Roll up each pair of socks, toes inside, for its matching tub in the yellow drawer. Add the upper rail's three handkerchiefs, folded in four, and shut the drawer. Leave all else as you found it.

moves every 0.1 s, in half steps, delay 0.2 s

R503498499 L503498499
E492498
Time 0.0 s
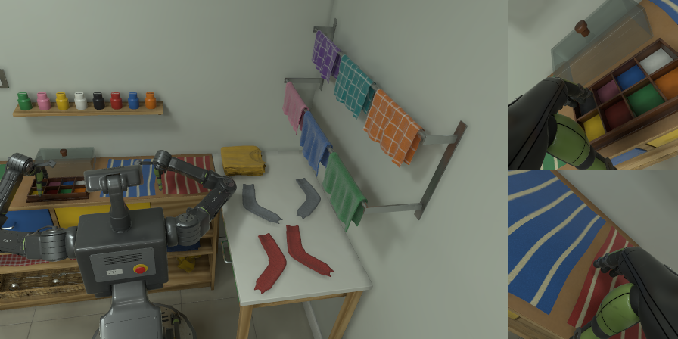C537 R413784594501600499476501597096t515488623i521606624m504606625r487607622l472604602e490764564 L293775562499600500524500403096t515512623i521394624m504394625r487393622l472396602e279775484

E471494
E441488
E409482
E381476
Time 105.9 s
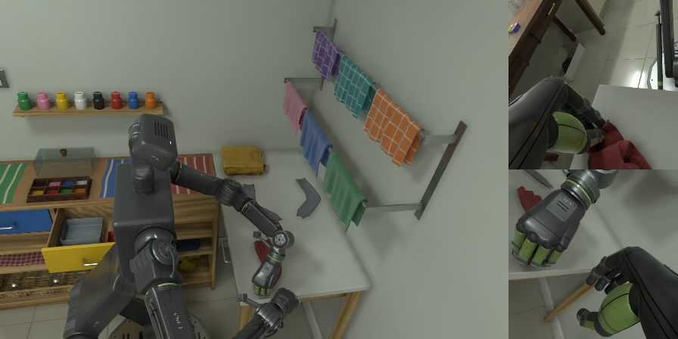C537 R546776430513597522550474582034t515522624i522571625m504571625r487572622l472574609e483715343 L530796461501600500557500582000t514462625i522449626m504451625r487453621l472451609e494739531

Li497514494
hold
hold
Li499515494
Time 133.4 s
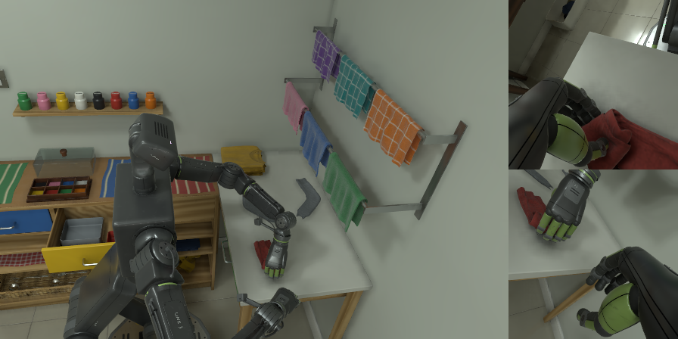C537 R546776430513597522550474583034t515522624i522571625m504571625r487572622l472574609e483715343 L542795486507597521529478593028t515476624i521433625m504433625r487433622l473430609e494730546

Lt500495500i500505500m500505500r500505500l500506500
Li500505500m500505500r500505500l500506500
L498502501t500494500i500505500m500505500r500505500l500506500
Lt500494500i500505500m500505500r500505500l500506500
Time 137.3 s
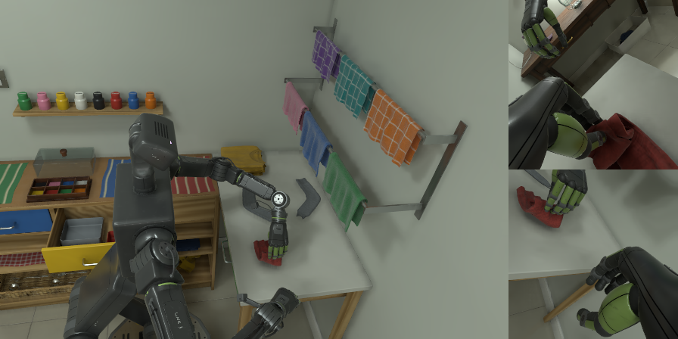C537 R546776430513597522550474582034t515522624i521571625m504571625r487572622l472574609e483714343 L541784493499598482505518598002t514466625i520448626m503451626r487453622l472451610e483736563

L495494511475492500500
L495498513475492500500e476520513
L495498513476492498500
L494498515476490498500
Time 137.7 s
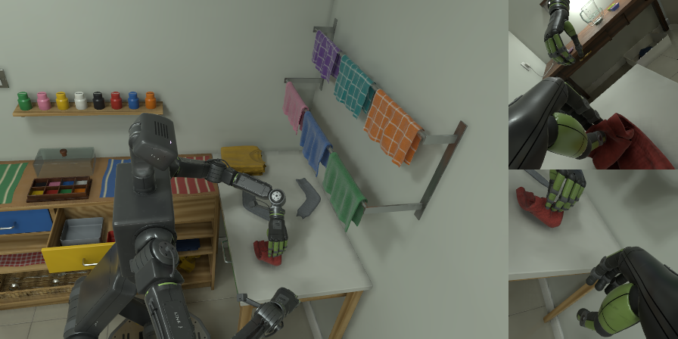C537 R546776430513597522550474582034t515522624i522571625m504571625r487572622l472574609e483714343 L541783495500593464499536593002t514466625i520448626m503451626r487453622l472451610e478741565

L492500515476490498500
L492502517476490498500
L492502517476490498500
L491504520476488498500
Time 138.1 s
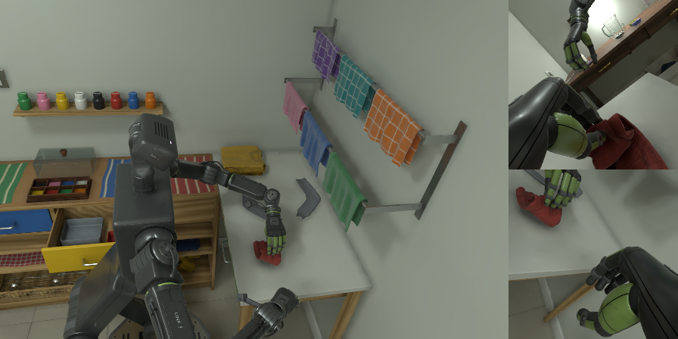C537 R546776430513597522550474582034t515522624i521571625m504571625r487572622l472574609e483715343 L540783497504585448494552585002t514466625i520448626m503451627r487453622l472451610e471746568

L490508522478488497500
L490510524480488497500
L490510522482490498500
L491508518486492497500
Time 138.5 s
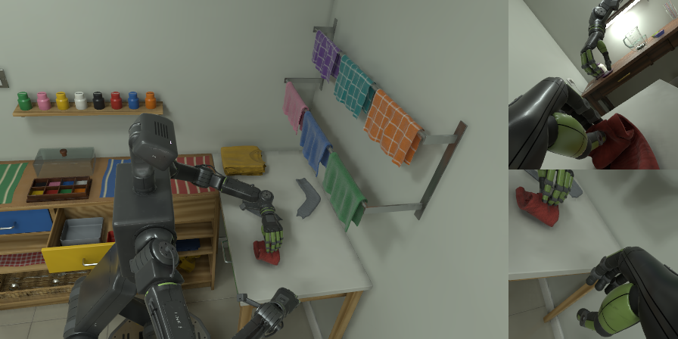C537 R546776430513597522550474582034t515522624i522571625m504571625r487572622l472574609e483715343 L539784501511575435488566574002t514466625i520448626m503451627r487453622l472451610e464753569

L493506513490494498500
hold
L497500503498500500500
hold
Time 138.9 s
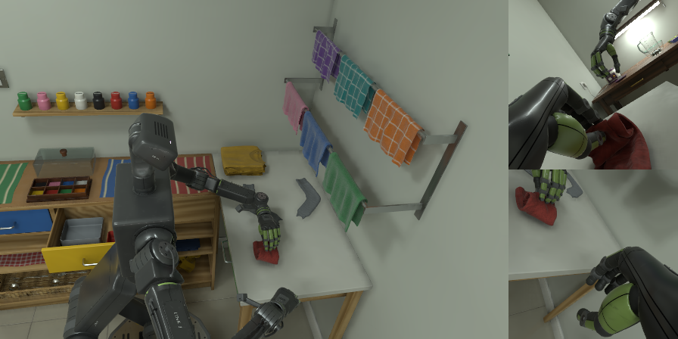C537 R546776430513597522550474582034t515522624i522571625m504571625r487572622l472574609e483715343 L538786504516568429485573567002t514466625i520448626m503451627r487453622l472451610e459757569

hold
L498498500
hold
L498498500
L498498500
hold
L498498500
hold
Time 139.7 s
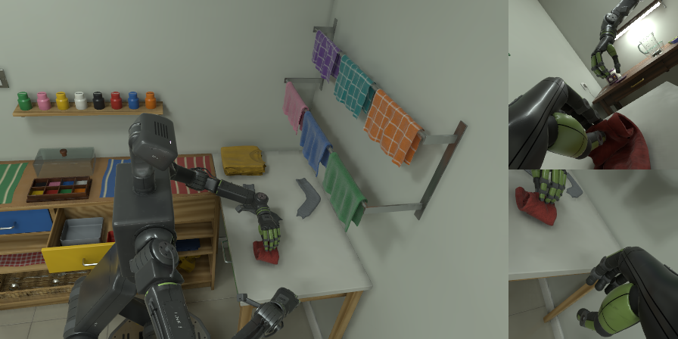C537 R546776430513597522550474582034t515522624i522571625m504571625r487572622l472574609e483715343 L538786504516568428485573566002t514466625i520448626m503451627r487453622l472451610e459757568

hold
L497498505
L495500511498498500500
L494502515
L493504519498498500500
L493506521498496500500
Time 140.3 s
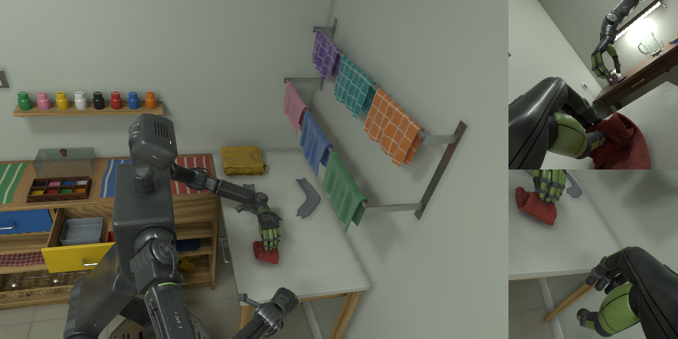C537 R546776430513597522550474582034t515522624i522571625m504571625r487572622l472574609e483715343 L538786504516568428485574566002t514466625i520448626m503451627r487453622l472451610e458757569

L493506519e492496508
L494506515
L494508515500498500500
L495506511
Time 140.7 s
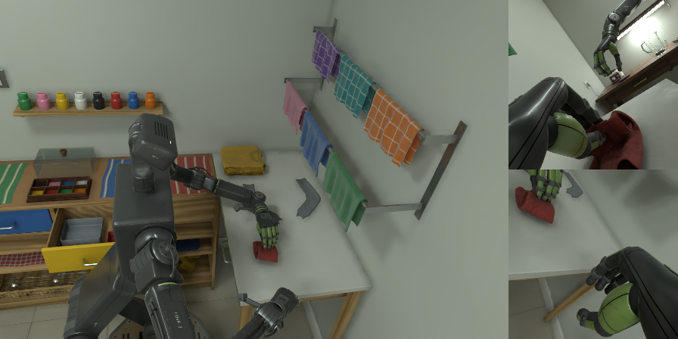C537 R546776430513597522550474582034t515522624i521571625m504571625r487572622l472574609e483715343 L537787508518567428484574565002t514466625i520448626m503450627r487453622l472451610e456757570

L496504507
hold
L498500501
L498498501
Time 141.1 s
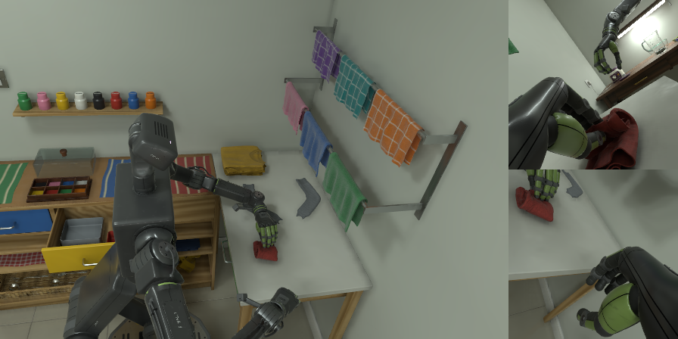C537 R546776430513597522550474582034t515522624i522571625m504571625r487572622l472574609e483715343 L536789511518567428483574565002t514466625i520448626m503450627r487453622l472451610e455757570

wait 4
L497498503
hold
L500498502
hold
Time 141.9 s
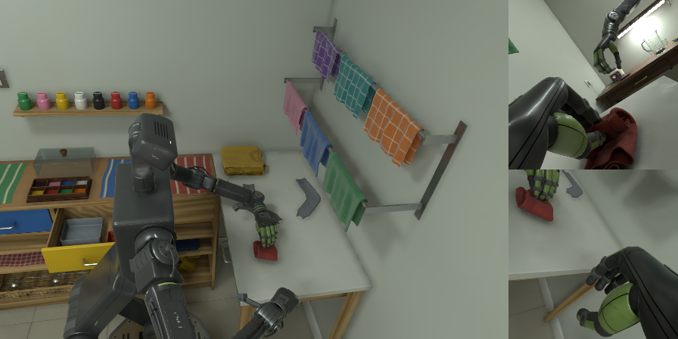C537 R546776430513597522550474582034t515522624i521571625m504571625r487572622l472574609e483715343 L536789511518567428483574565002t514466625i520448626m503450627r487453622l472451610e455757570

L498498500
hold
Lt503476491
Lt503481494i500512496m501505497r500498500l500498500
Lt501491497i501502498m501497498r500492500l499492500
L498496501502498499500t501498499i501495499m500492499r500493499l500490500
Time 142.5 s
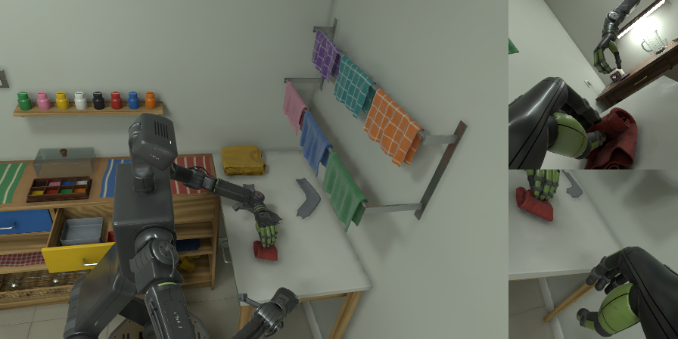C537 R546776430513597522550474582034t515522624i522571625m504571625r487572622l472574609e483715343 L536789511518567428483574565002t514466625i520448626m503450627r487453622l472451610e455757570

Lt501499500i500494500m500493499r501492500l500493500
L498496501502500500500t500502500i500493499m500492499r500492500l500493500
L498498501504500501500t500505500i500493498m500493499r500492500l500494500
Li500496499m500496500r500494500l500494500
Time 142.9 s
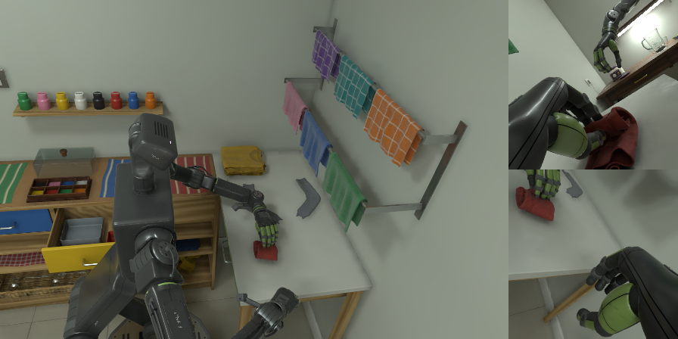C537 R546776430513597522550474582034t515522624i522571625m504571625r487572622l472574609e483715343 L536789511519568429483574566009t515465624i521441626m504442626r488444621l472442610e455757571

L498496501504500501500t500505500i500496500m500496500r500495500l500494500
L498496501504500501500i500498501m500498500
L499498506506500501500
L494498517516500504500
